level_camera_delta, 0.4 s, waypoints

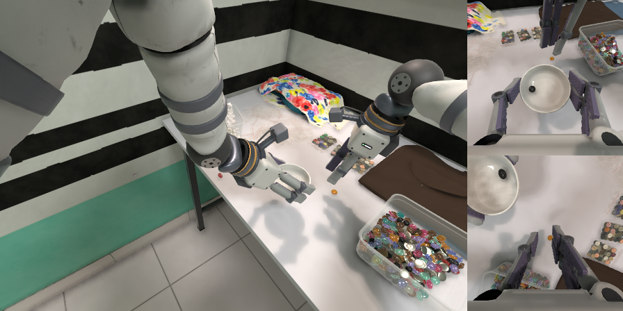R 234 384 368, -20 97 10, 50 1 86, 26. L 124 375 342, 70 65 30, 40 0 -92, 82. Camera 466, 0 67 74, 100 0 0

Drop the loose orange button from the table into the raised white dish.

R517531505488500477500 L500500500500500500498
